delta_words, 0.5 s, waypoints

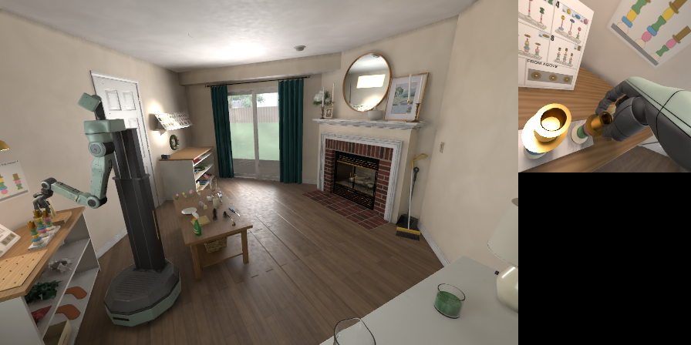R -1653 685 1479, -1 100 1, -97 -1 24, 4, tips 3 39 148, 34 70 150, 8 53 84, -14 50 75. Base. Camera 853, -1 29 96, 100 4 0

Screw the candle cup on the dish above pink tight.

R right 0 tipaway 0 close 4t521511495i490491495m500500500r500500500 B500500500
